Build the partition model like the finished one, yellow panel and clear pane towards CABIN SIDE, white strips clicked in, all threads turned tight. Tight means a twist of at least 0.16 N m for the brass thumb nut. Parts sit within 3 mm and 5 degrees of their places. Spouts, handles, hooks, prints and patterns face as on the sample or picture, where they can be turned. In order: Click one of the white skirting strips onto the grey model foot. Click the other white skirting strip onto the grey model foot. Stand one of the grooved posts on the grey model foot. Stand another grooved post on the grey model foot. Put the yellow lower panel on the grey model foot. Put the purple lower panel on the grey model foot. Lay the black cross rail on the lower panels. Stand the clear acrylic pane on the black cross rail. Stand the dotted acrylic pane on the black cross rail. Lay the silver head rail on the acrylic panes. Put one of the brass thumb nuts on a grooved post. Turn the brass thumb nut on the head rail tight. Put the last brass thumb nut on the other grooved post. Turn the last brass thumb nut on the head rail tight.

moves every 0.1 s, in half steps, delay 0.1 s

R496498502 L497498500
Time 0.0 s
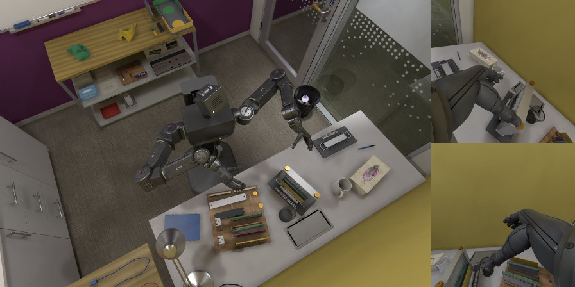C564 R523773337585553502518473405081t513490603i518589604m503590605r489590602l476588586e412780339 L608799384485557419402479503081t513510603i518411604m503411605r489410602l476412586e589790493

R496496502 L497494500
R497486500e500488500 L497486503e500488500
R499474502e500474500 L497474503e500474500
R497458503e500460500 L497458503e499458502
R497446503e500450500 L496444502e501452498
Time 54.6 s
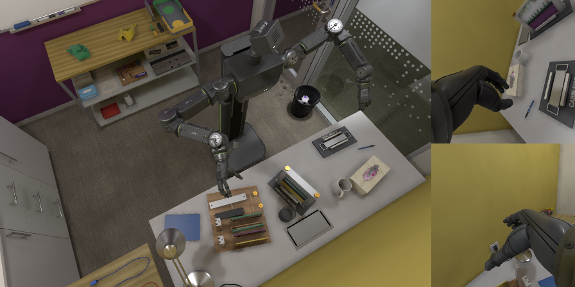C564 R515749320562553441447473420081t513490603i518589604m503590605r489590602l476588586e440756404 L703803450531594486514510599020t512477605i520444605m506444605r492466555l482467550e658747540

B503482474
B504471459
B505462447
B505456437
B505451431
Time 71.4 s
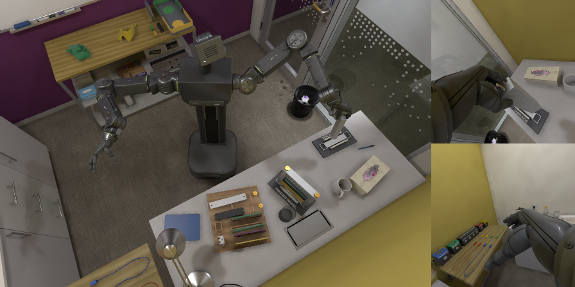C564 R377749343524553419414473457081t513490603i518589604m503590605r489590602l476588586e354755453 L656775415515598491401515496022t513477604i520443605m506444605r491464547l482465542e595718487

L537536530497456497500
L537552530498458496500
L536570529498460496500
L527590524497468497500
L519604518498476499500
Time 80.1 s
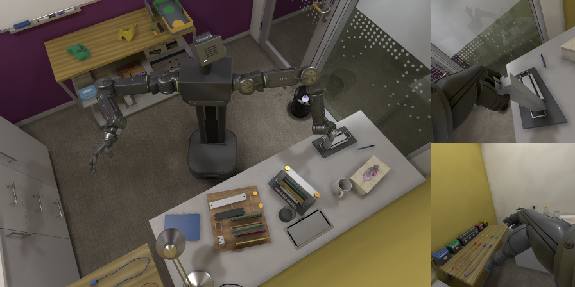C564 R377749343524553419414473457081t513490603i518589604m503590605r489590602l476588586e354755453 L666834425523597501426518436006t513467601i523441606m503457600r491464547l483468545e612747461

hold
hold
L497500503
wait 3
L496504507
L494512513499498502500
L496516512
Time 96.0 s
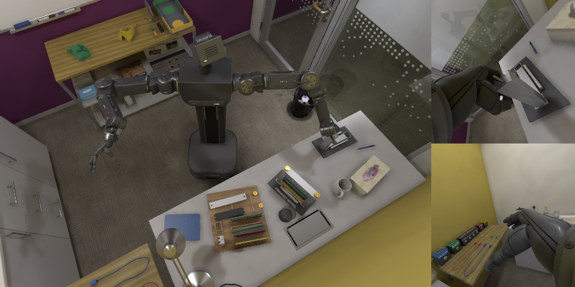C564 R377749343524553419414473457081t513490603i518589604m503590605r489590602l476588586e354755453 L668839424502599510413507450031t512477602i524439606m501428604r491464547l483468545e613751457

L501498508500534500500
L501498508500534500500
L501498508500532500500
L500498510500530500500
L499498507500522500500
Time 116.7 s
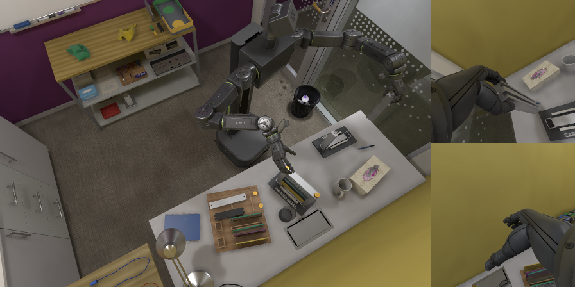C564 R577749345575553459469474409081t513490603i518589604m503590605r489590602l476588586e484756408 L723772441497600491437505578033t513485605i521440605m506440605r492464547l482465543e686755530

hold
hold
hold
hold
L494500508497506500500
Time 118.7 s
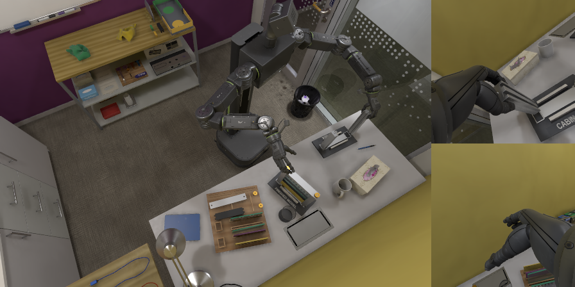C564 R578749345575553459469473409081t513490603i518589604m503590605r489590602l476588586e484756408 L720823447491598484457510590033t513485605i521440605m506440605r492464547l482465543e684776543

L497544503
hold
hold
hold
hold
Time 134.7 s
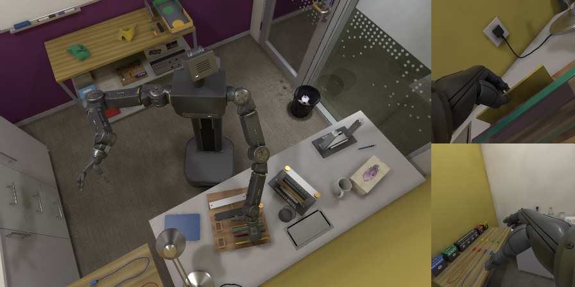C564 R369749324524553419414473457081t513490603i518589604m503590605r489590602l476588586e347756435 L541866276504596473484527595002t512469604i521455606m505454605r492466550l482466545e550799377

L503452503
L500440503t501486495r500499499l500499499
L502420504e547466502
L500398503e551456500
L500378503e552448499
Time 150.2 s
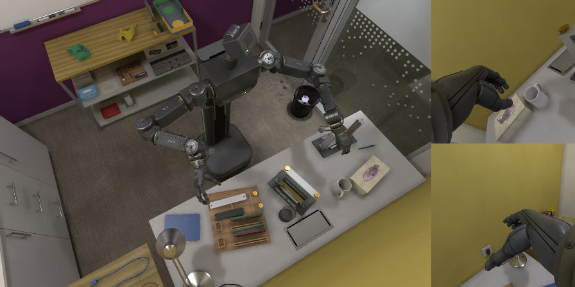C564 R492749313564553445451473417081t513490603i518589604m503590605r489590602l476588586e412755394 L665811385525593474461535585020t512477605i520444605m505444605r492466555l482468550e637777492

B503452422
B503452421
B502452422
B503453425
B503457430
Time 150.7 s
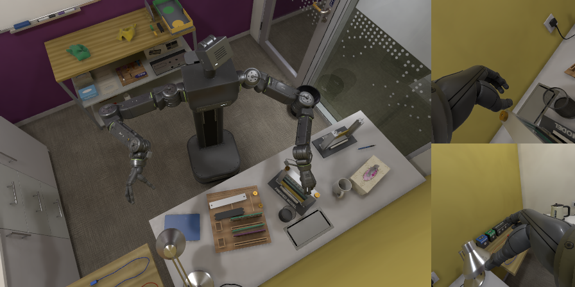C564 R414749314544553427427474437081t513490603i518589604m503590605r489590602l476588586e368755413 L600811327516593467490535593020t512477605i520444605m505444605r492466555l482468550e611777442

B503461436
B502465443
B502471452
B502477463
B502484474
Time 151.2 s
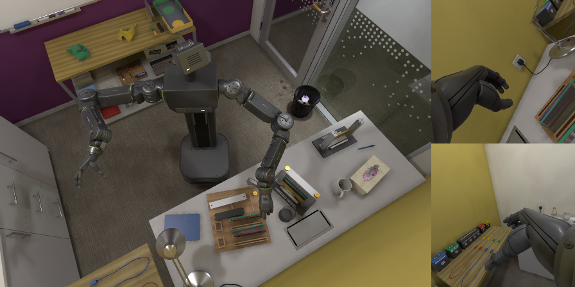C564 R362749328528553420415474454081t513490603i518589604m503590605r489590602l476588586e338755437 L547811302509593464510535593020t512477605i520444605m505444605r492466555l482468550e581777410

B501491485
hold
hold
hold
hold
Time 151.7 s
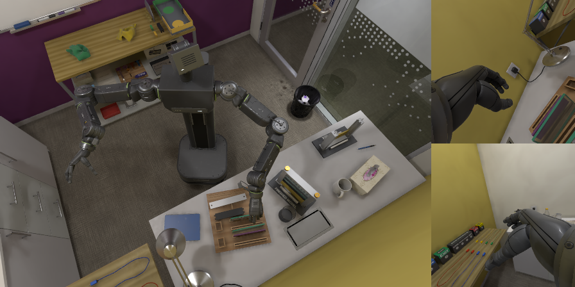C564 R355748332524553419414473457081t513490603i518589604m503590605r489590602l476588586e332755443 L538811298507593464513535593020t512477605i520444605m505444605r492466555l482468550e573777403

hold
L497498497504494501500t500497500i500501500m501503500
L499500494510488503500t501496499i499500500m500501499
L500504487518480507500t501492498i499503500m500504499r500500499l500499499
L501510483522474511500t500499500i500501500m500501500r500500501l500499500
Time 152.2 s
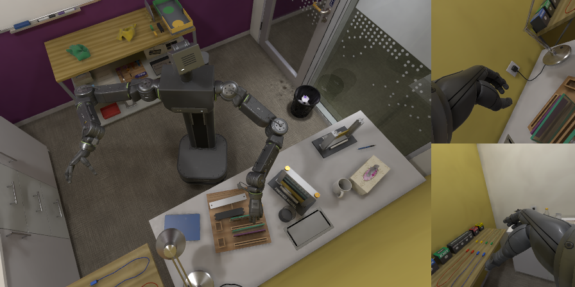C564 R354749332524553419414473457081t513490603i518589604m503590605r489590602l476588586e332755443 L538811298507594468509532594016t513474604i520444605m505446605r492466555l482468550e572777402

L499522479525472510500t500496499m500502499r499500500
L499534479527470511500t501493498i500503499m500504499r500500498l500500499
L498560480525470510500t500501500i500499500m500500501r500500501l500501500
L498582483524472509500t500505501i500501500r500500501
L500602487516480505500m500498501l500500501
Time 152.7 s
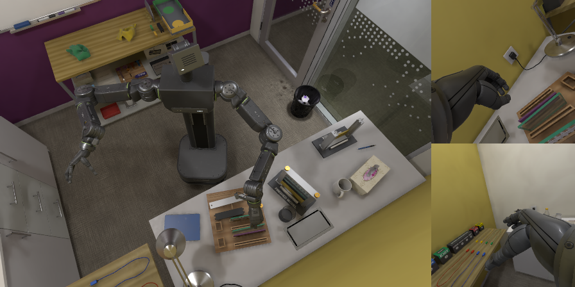C564 R354749332524553419414473457081t513490603i518589604m503590605r489590602l476588586e332755443 L538819294504599487487514598009t513469603i520446605m505449605r492466555l482467549e564779393

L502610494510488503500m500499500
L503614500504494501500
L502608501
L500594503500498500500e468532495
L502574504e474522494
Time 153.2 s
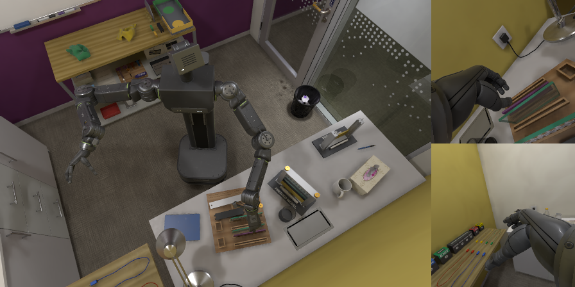C564 R355749332524553419414473457081t513490603i518589604m503590605r489590602l476588586e332755443 L538842292502600494480507598014t513474604i520447605m505448605r491466556l482467550e555787390

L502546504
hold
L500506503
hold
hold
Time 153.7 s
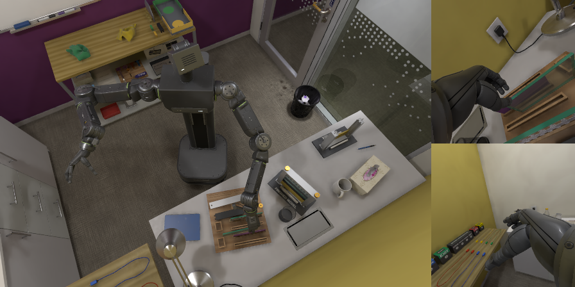C564 R355749332524553419414473457081t513490603i518589604m503590605r489590602l476588586e332755443 L538850292502600493479507598014t513474604i520447605m505447605r491466556l482467550e552790389

L490496500
L478494495
L471498494
L471502494
L478502498
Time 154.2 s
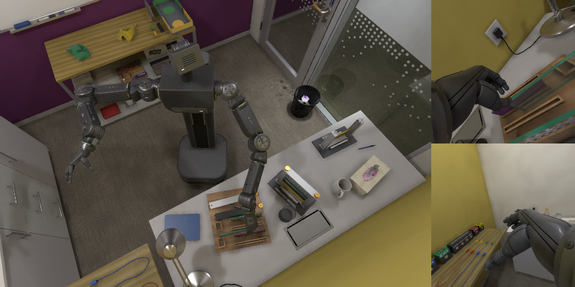C564 R354749332524553419414473457081t513490603i518589604m503590605r489590602l476588586e332755443 L535849291502600494479507598014t513474604i520447605m505447605r491466556l482467550e550790388

L490500500
hold
hold
L504494521502502501500
L507488539504502501500
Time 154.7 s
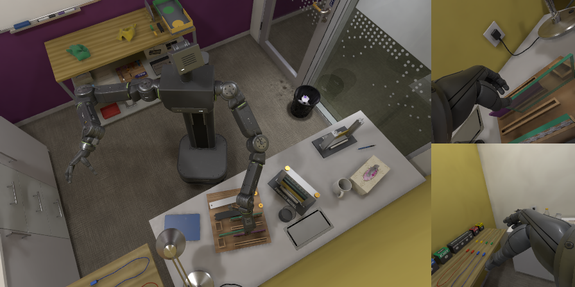C564 R355749332524553419414473457081t513490603i518589604m503590605r489590602l476588586e332755443 L533850291502600493479507598014t513474604i520447605m505447605r491466556l482467550e548790387

L511488566507504501500
L514492581509506502500
L515500579509506502500
L512506567509504502500
L507508542
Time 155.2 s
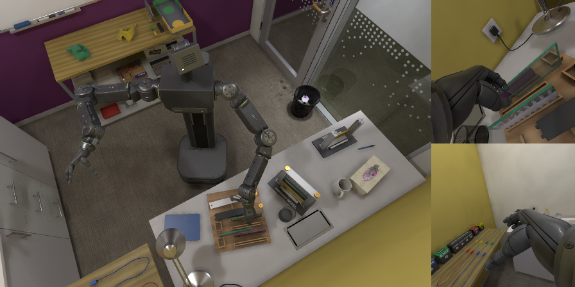C564 R355749332524553419414473457081t513490603i518589604m503590605r489590602l476588586e332755443 L535849304501600498482502598014t513474604i520447605m505447605r491466556l482467550e560790395

hold
hold
hold
hold
L503510505
L506524505500500503500
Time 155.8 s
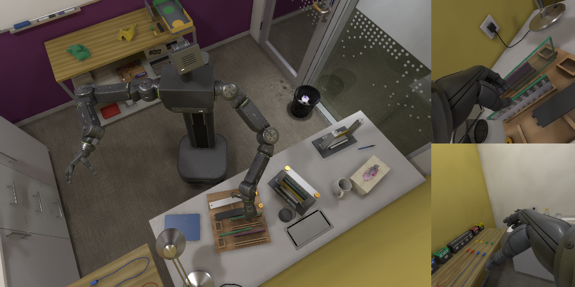C564 R354749332524553419414473457081t513490603i518589604m503590605r489590602l476588586e332755443 L535850308501600500483500599014t513474604i520447605m505447605r491466556l482467550e563790398

L506534505
L506538505
L503536505
L502530504
L500518503
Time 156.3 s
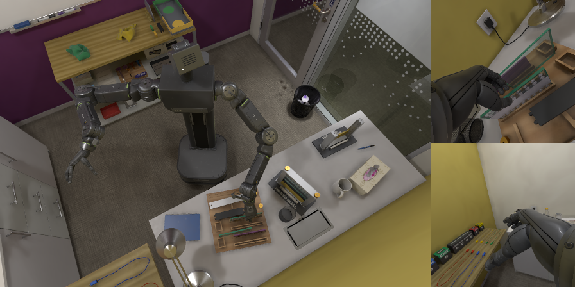C564 R355749332524553419414473457081t513490603i518589604m503590605r489590602l476588586e332755443 L536855309500600501483499599014t513474604i520447605m505447605r491466556l482467550e562793399

hold
hold
hold
hold
Lt500496501i500503501m500505500
hold
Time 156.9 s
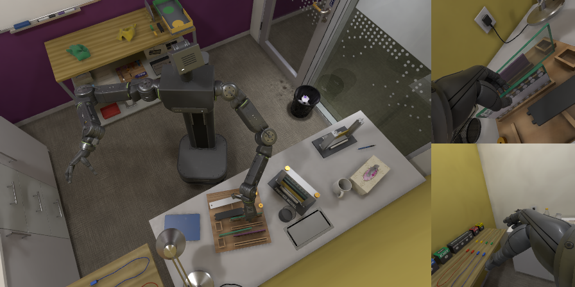C564 R355749332524553419414473457081t513490603i518589604m503590605r489590602l476588586e332755443 L536859309500600500483500599014t513474604i520447605m505448605r491466556l482467550e561794399

Lt500495500i500505500m500505500
Lt500494500i500507500m500506500
Lt500494500i500506500m500505500
Lt500499499i500506499m500501499
Lt500491496i499503498m500504497r500500499
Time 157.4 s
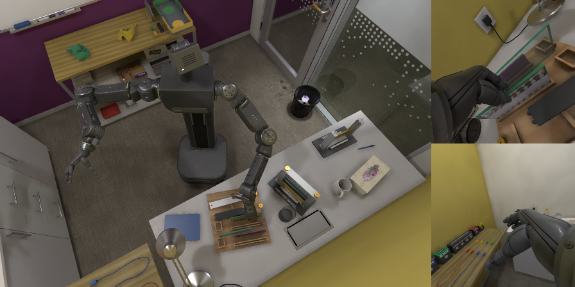C564 R355749332524553419414473457081t513490603i518589604m503590605r489590602l476588586e332755443 L536858309500600500483500599003t513470606i520454606m505454606r491466556l482467550e561794399

L502500501t501484493i498505497m499506496r500500497l500500498
Lt502479492i498507497m499508496l501500498
Li498508497
Lt502482493m500509496r500500498l501499498
Li498509496r500500498
Lr500500498l500500498
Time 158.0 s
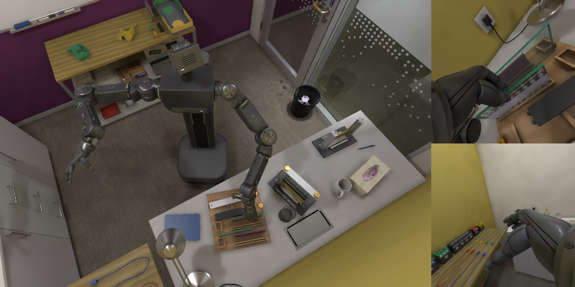C564 R355749332524553419414473457081t513490603i518589604m503590605r489590602l476588586e332755443 L536859309500600500483500599001t513467604i519454606m506454606r492466552l482466547e561794399

hold
Lr500500498l500500498
hold
L500496503
L500484503m498509495r500499498l500499498e505488497
L502468501
L501458498
L502456491
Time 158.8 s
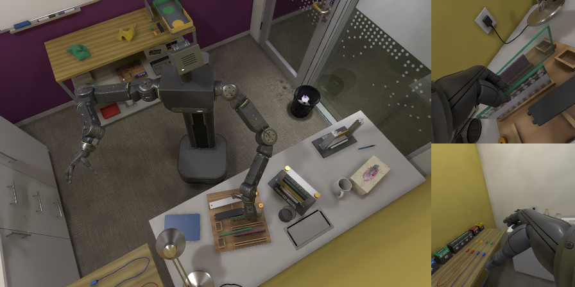C564 R355749332524553419414473457081t513490603i518589604m503590605r489590602l476588586e332755443 L536857309500600500483500599001t512467604i519454605m504454605r492466548l482465543e562793399

L501468480501500498500t503482493r500499499
L504480467501500496500
L504492457
L504498457499500494500
L503502461
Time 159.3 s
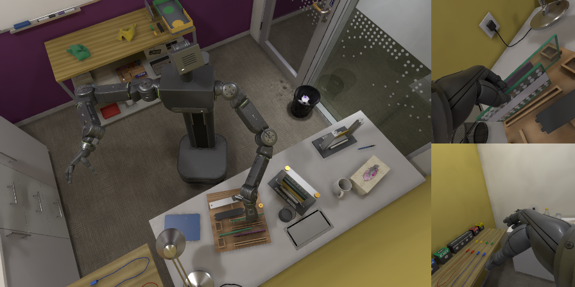C564 R355749332524553419414473457081t513490603i518589604m503590605r489590602l476588586e332755443 L537851304501600501483499599001t513467605i519454605m504454605r492465547l482465543e559790395

L503506471499498494500
L503504484500498497500
L502502494
hold
hold
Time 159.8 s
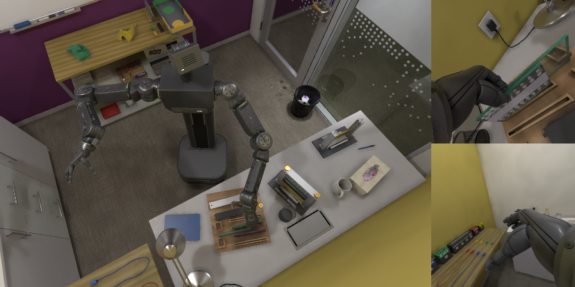C564 R354749332524553419414473457081t513490603i518589604m503590605r489590602l476588586e332755443 L537853298504600501482499598001t513467605i519454605m504454605r492465547l482465543e553791391

hold
Lt501482493r500499500l501501502
hold
hold
Ll501501501
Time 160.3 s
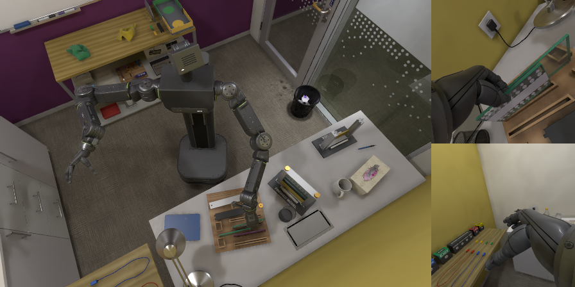C564 R355749332524553419414473457081t513490603i518589604m503590605r489590602l476588586e332755443 L537853297504600501482500598001t512467605i519454605m504454605r492464547l482466544e553791391

Lt502482493
Ll501501501
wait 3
L497496516500502500500
L497494529500504500500
L496494540497506500500
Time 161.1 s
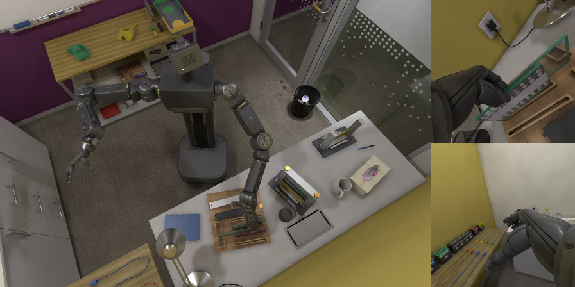C564 R354749332524553419414473457081t513490603i518589604m503590605r489590602l476588586e332755443 L537852298504600501483500598001t512467605i519454605m504454605r492464548l483468545e554791391

L494494542497506500500
L495498537499506502500
L496500533
L496502527500504500500
L497502523500504500500
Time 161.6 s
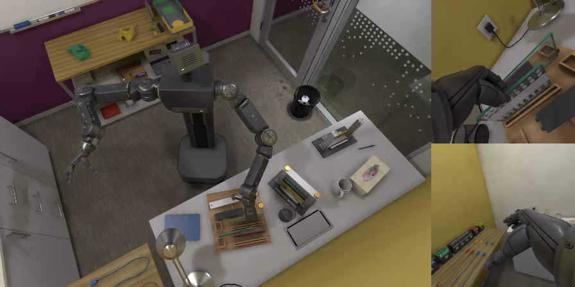C564 R355749332524553419414473457081t513490603i518589604m503590605r489590602l476588586e332755443 L536852306504600500486501599001t512467605i519454605m504454605r492464547l483468545e560791397

L497500516
L500498510
hold
L500498503
hold
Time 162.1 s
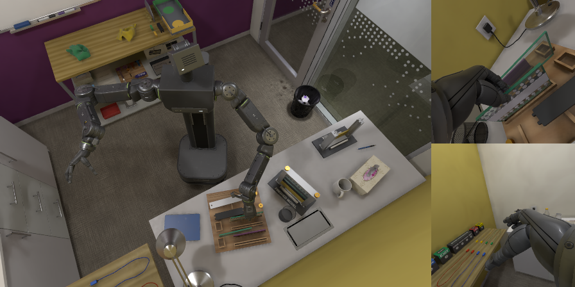C564 R355749332524553419414473457081t513490603i518589604m503590605r489590602l476588586e332755443 L535853308504600500488501599001t512467605i519454605m504454605r492464547l483468545e562791399

hold
L500500503
L500502503499500502500
L500506503
L497506503
L497506503
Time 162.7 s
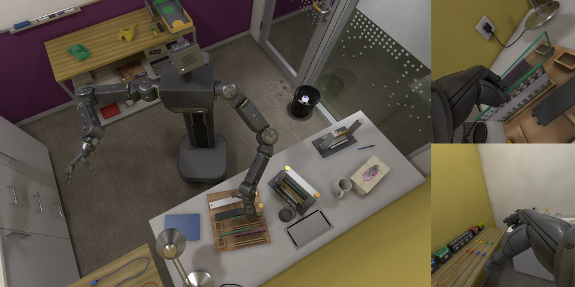C564 R355749332524553419414473457081t513490603i518589604m503590605r489590602l476588586e332755443 L535853308503600500488501599001t512467605i519454605m504454605r492464547l483468545e562792399

L500506503499500502500
L503508503499500504500
L506510502
L506510502499498504500
L503510503
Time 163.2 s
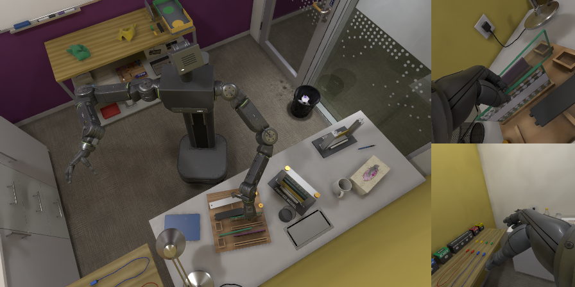C564 R355749332524553419414473457081t513490603i518589604m503590605r489590602l476588586e332755443 L535856308502600499488501599001t512467605i519454605m504454605r492464547l483468545e562792399

L500510503
L500512503500500500500
L500510503
hold
hold
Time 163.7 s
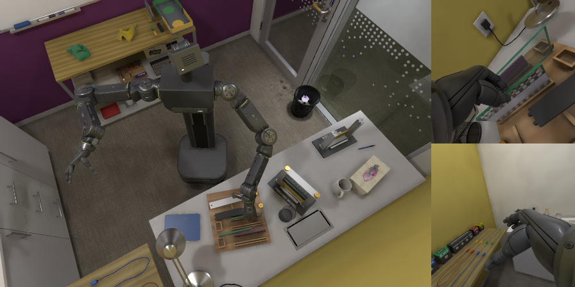C564 R355749332524553419414473457081t513490603i518589604m503590605r489590602l476588586e332755443 L536858308501600499487501599001t512467605i519454605m504454605r492464548l483468545e561794399

hold
Lt501491497i499505498m500504498
Lt501500500i500501500m500501500
Lt500501500i500499500m500499500
Lt500501500i500498500m500498500
Lt500501500i500498500m500498500
Lt500502500i500497500m500497500
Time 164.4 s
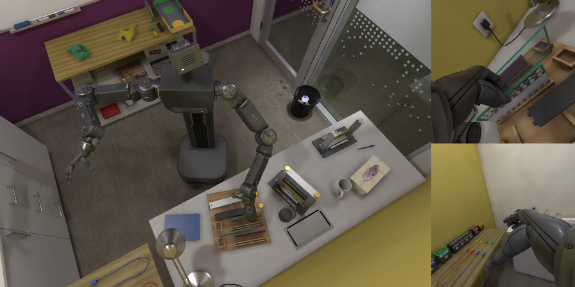C564 R354749332524553419414473457081t513490603i518589604m503590605r489590602l476588586e332755443 L536859308501600499487501599005t513470605i519452606m504452605r492464548l483468545e561794399

Lt500505500i500496500m500495500r500500501l500500501
Lt500504500m501496500r500502505
Lr500501503l500500503
Lr500503503l500500503
L502496501r500502503
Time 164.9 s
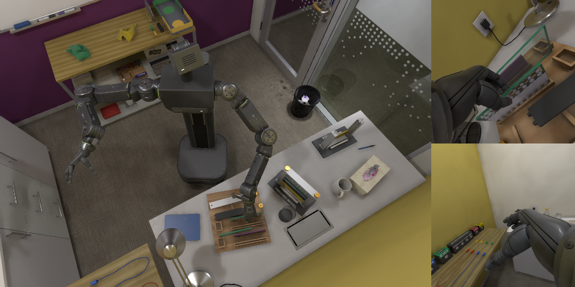C564 R355749332524553419414473457081t513490603i518589604m503590605r489590602l476588586e332755443 L536859308501600499487501599014t512474605i519448606m505448605r492465551l483468547e561794399

L502492501l500500502
L502484501e504488495
L499472502r500500501
L497456497r500499501
L490442490
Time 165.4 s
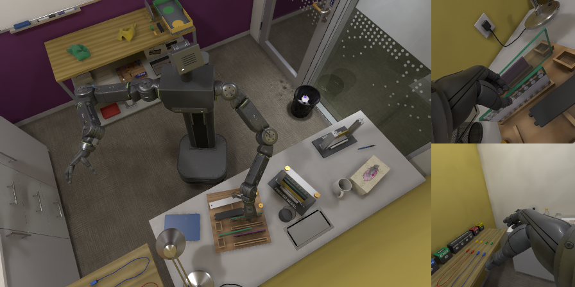C564 R355749332524553419414473457081t513490603i518589604m503590605r489590602l476588586e332755443 L535856308501600499487501599014t512474605i519448606m505447605r492467554l482468550e562792399

L474446469500496500500
L454462442498494499500r499500501
L437484423497490500500
L429496413496490499500
L435504421496490499500
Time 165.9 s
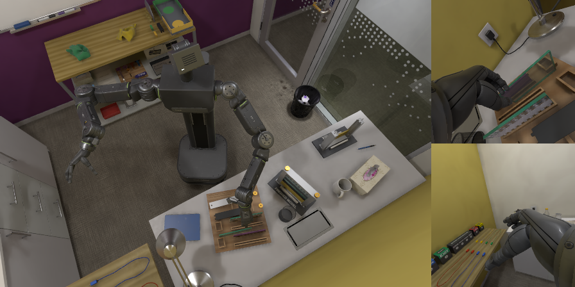C564 R355749332524553419414473457081t513490603i518589604m503590605r489590602l476588586e332755443 L528848298501600498483502599014t512474605i519448606m505447605r491467555l482468550e555790392

L448508440
L466510462498496499500
L484506482
L495502493498498499500
hold
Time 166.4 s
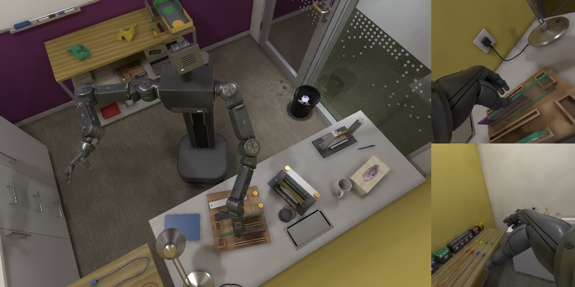C564 R354749332524553419414474457081t513490603i518589604m503590605r489590602l476588586e332755443 L519850287501600498480503598014t512474605i519448606m505447605r491467555l482468550e537790382

hold
hold
L500512503499500502500
L502524504
L502534504
L502536504499500502500
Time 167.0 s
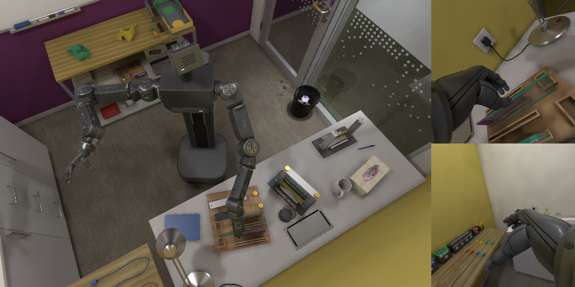C564 R354749332524553419414473457081t513490603i518589604m503590605r489590602l476588586e332755443 L519851287501600497479503598014t512474605i519448606m505447605r491467555l482468550e536791382

L502534504
L502528504
L503518503
hold
hold
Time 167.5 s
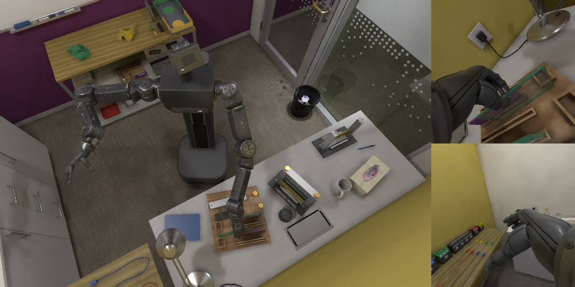C564 R354749332524553419414474457081t513490603i518589604m503590605r489590602l476588586e332755443 L519858287501600497479504598014t512474605i519448606m505447605r491467555l482468550e532793382

hold
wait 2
Lt500495500i500504500m500503500
Lt500493500i500506500m500505500
Li500506500m500505500
Lt500493500i500506500m500506500
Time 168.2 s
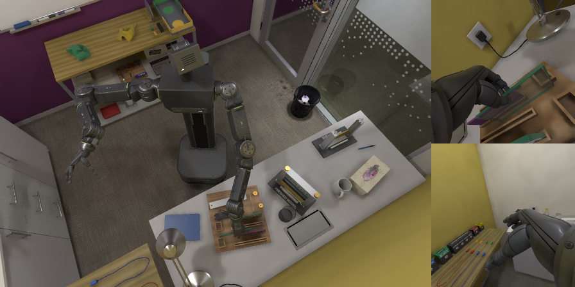C564 R354749332524553419414473457081t513490603i518589604m503590605r489590602l476588586e332755443 L519859287501600496479504598006t512470605i520452606m505451606r491467555l482468550e532793382

Lt500498500i500503500m500506500
Lt500494498i500504499m500502499
Lt501487495i499506497m500504497r500499499l500499499
Lt502480491i498508496m500506495r500500497l500500498
Lt502479491i498510496m500508495l501500498
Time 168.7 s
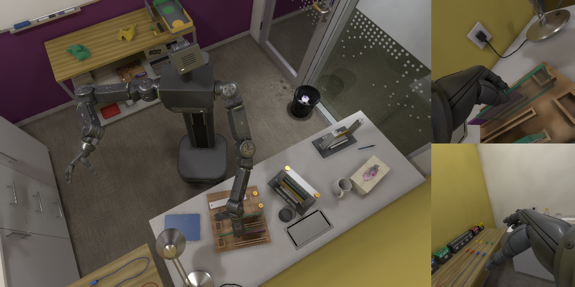C564 R354749332524553419414473457081t513490603i518589604m503590605r489590602l476588586e332755443 L519859287501600496479504598002t512468605i520454606m505453606r491467555l482467550e532793382

Lr500500498l501500498
Lr500500498l501499498
Lr500500498
Lr500500498l500500498
L502496504
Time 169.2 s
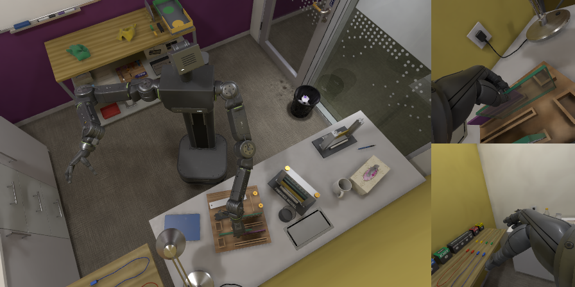C564 R354749332524553419414473457081t513490603i518589604m503590605r489590602l476588586e332755443 L519859287501600496479504598001t513467605i521454606m506453605r492466551l483467546e532793382

Lt503481492r500500498l500500498
hold
hold
L500484503m498509495r500499499l500499499
L500470503
L500460503
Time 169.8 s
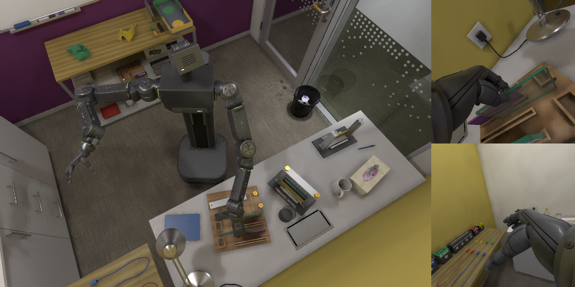C564 R354749332524553419414473457081t513490603i518589604m503590605r489590602l476588586e332755443 L519858287501600496479504598001t513467605i521454606m506453605r492466549l482466544e532793382

L503458505
L518462512i496510495m500509496r500499499l500499499e537486505
L535470521500498497500e550488512
L553482530
L561492536500496497500
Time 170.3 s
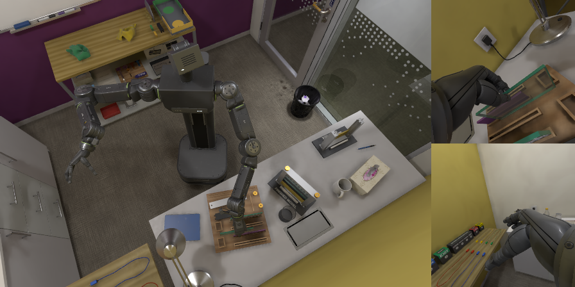C564 R354749332524553419414474457081t513490603i518589604m503590605r489590602l476588586e332755443 L521851288501600496479504598001t512467605i519454605m506453605r492465548l482465543e540791383

L568498540500496497500t504481492r500499499
L566500539498496496500
L559506535498496496500
L545510527
L527508517
